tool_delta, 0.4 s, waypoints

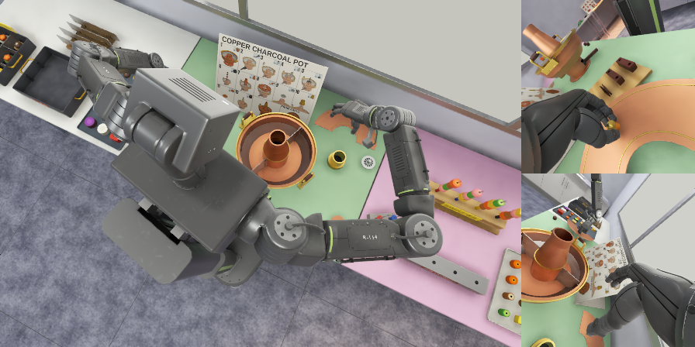R 258 895 409, -6 100 6, -70 -9 71, 70, tips 13 -2 105, 20 80 106, 5 81 105, -8 34 55, -18 33 50. L -343 1167 615, -4 100 3, -77 -5 64, 11, tips 13 -26 104, 20 -50 105, 5 -50 105, -9 -35 47, -18 -35 43. Base. Camera 1228, 0 96 26, 100 0 0

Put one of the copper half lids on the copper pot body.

R500499500500500500501t500500500i500500500m500500500r500500500l500500500 L490418363499499508489t501483494i499507498m500507497r500500500l500500500 B500500500
